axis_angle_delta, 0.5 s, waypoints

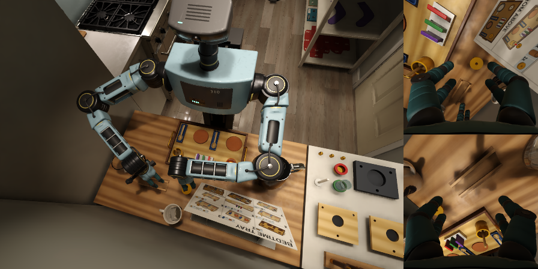R 427 -220 139, 0 1 -100, -60 -80 -1, 97, tips 19 -57 131, 19 56 131, -19 57 131, -19 -57 131. L 407 -39 165, -1 1 -100, 88 48 0, 58, tips 18 37 131, 19 -37 131, -19 -36 131, -19 36 131. Base. Camera 522 135 1035, -36 -17 -92, -24 97 -9

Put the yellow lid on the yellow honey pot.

right position: 1.7 -3.9 0.2; rotation: -0.03 0.01 -1.00 14.2; thumb: 0.0 0.0 0.0; index: 0.0 0.0 0.0; middle: 0.0 0.0 0.0; ring: 0.0 0.1 0.0
left position: 3.5 -2.9 -10.4; rotation: -0.82 -0.57 0.00 0.7; gripper: 5.7; thumb: 0.0 0.0 0.0; index: 0.0 0.0 0.0; middle: 0.0 0.0 0.0; ring: 0.0 0.0 0.0
base: 0.0 0.0 0.0
